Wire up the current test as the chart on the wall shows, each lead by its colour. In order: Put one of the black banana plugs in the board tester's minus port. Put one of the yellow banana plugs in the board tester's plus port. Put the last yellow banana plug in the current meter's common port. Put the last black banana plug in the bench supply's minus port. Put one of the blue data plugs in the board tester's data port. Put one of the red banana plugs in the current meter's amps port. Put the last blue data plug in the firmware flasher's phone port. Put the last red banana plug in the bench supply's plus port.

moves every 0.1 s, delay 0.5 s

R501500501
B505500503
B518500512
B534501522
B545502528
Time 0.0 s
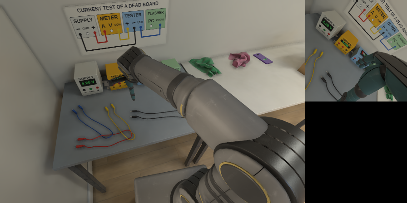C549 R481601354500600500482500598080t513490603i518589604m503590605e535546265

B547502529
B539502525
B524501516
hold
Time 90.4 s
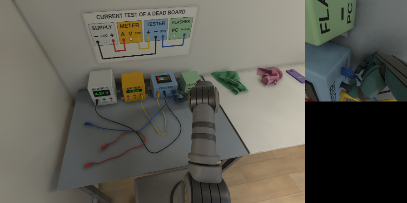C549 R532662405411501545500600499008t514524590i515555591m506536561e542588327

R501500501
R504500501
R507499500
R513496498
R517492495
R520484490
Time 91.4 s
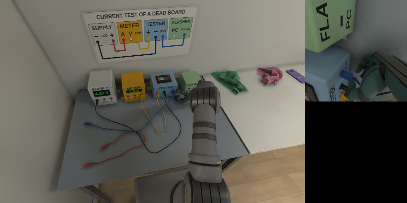C549 R535661405411501545500600499012t514522590i514557591m506536562e544588327

hold
hold
hold
R501499500
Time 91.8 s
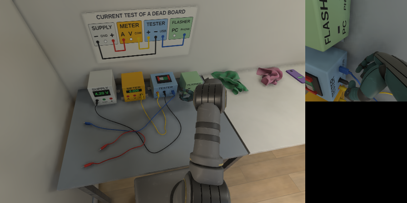C549 R541653400411501545500600499012t514522590i514557591m506536562e545581324

hold
hold
hold
R495497496501496497500
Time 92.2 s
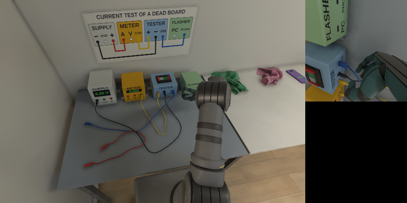C549 R542650397411501545500600499012t514522590i514557591m506536562e545578322

R489494490502491493500
R481492483505484487500
R474492477507477482500
R469494474510473479500
R465496471512470479500e472477483
R460499469515470480500e471476479
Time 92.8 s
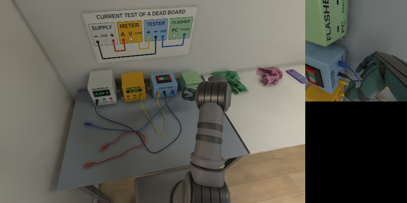C549 R542649397410502543502600500012t514522590i514557591m506536562e544577321

R456500467517469481500
R451502465519469483500
R447503464520469485500
R444505464522469487500
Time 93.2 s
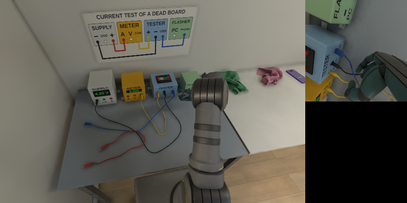C549 R535648390404515524518598509012t514522590i514557591m506536562e539572318

R441507464523469489500
R439508464524469492500
R438509464524469495500
R437509464524469497500
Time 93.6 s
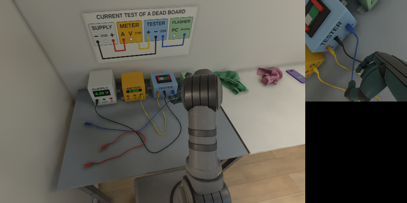C549 R521648378406535496531588535012t514522590i514557591m506536562e530563311

R437510464525469500500
R438511465525469502500
R440512465524469505500e487504503
R442513466523469507500
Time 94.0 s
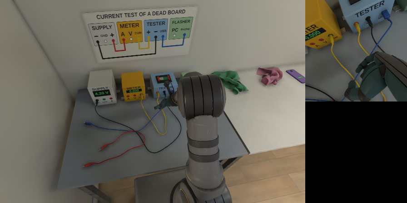C549 R499651365419552474522569569012t514522590i514557591m506536562e525556300

R445513467523469509500
R450513469522469512500
R455513472521470514500
R461514475518473513500
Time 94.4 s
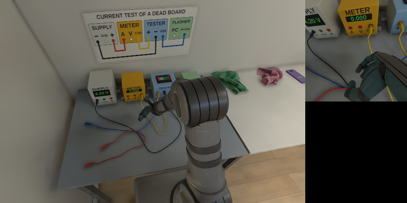C549 R479655353430561463494546589012t514522590i514557591m506536562e523555298

R467515477514477512500
R477514483509485508500
R485512488
R493508494502497502500
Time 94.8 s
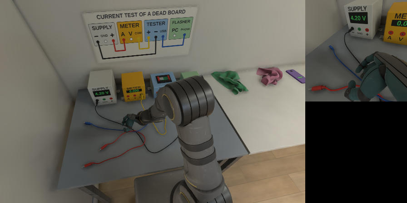C549 R461659341438565456458520589012t514522590i514557591m506536562e517560303

hold
hold
R500499500
hold
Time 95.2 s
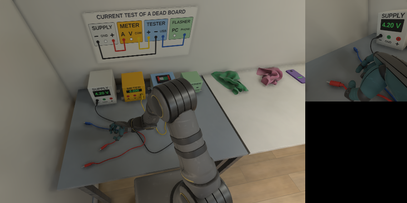C549 R451664334441564451437501577012t514522590i514557591m506536562e512566308

hold
R495501496500499500500
R490503491500497500500
R484508486499496500500
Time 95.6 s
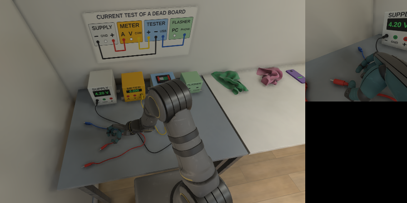C549 R449666333441564451436500576012t514522590i514557591m506536562e512567309

R482513484499496500500
R484517486499497500500
R489519490500498500500t500503500i500498500
R494516494t500505500i500496500
R497513497i500496500
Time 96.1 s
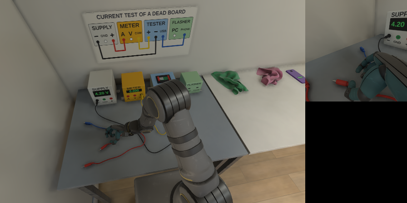C549 R446667331443564449434500575012t514522590i514557591m506536562e510568309

Ri500496500
Rt500502500i500495500
hold
Rt500502500i500495500
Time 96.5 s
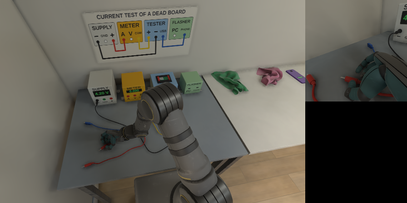C549 R442672327444564447432500573009t514524591i514555591m506536562e507572311

Rt500498500i500499500
Rt500501499i500498499
Rt501504497i501495497m500500498
Rt501507496i501494496m500500497
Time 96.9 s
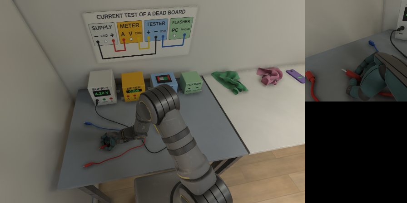C549 R441674326444564447431500573004t514527591i515550592m506536561e506574312

Rt501512494i502489493
Rt502514493i503488492m500500497
R501497501i502488492
R501492501t503515492i501486491m500500497
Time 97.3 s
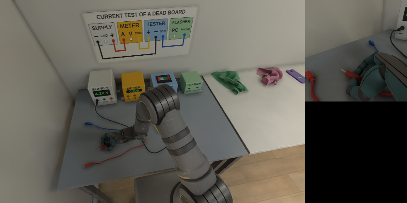C549 R441674326444564447432500573003t514527590i515548591m506536561e506574312

R501483502500502500500t502511496i502489495
R501472505500505499500t502509496i502491496m500500497
R501467512500512498500
R501467521500521497500m500501498
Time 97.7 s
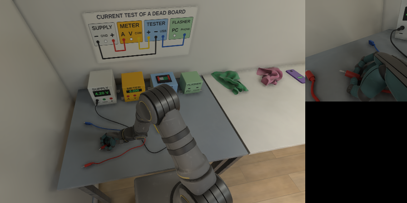C549 R441674326444564447432500573000t514529589i516547590m506536557e506574312

R503472530500530495500
R505477536500537494500
R508483536500536494500t502511495i499489494m500501499
R510489531499531495500t503513494i500487492
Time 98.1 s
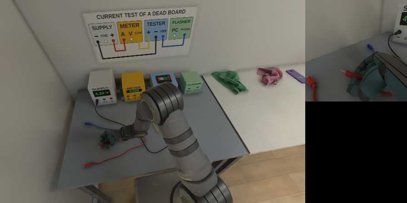C549 R442667328442565451436501576001t514529590i518547591m506536554e508568308

R510494526499525496500t503515492i500485490e491494481
R510497523498522496500t504518490i504484489e479498474
R511497524498522496500t504521487i505482486e463503461
R513496528498524496500t504522486i504481485e453510450
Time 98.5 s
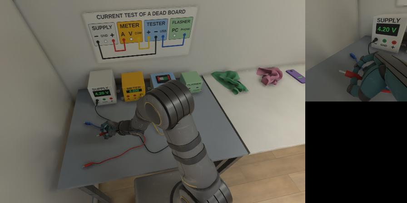C549 R442659340432569474467504594001t514529590i518547591m506537553e510560299

R514493532499527497500e452517449
R516492537499531497500e457522454
R520492541498535496500e463524465
R523496543497539496500
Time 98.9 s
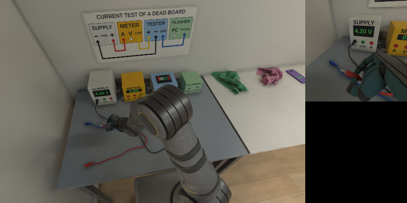C549 R446658348431572491494507600001t515529590i516547591m506538552e504559291

R526499543496541496500
R526503541495542497500
R525505537494542497500e491517521
R523507534494542498500e497515532
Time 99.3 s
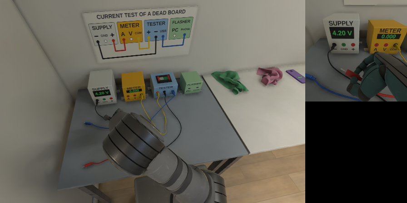C549 R451657360434574511527510596000t515529590i516547591m506538552e490564277

R520508530494541499500e502514539
R517509527495538499500e503516541
R512510524495532500500e504519540
R508510522496523500500e504520535
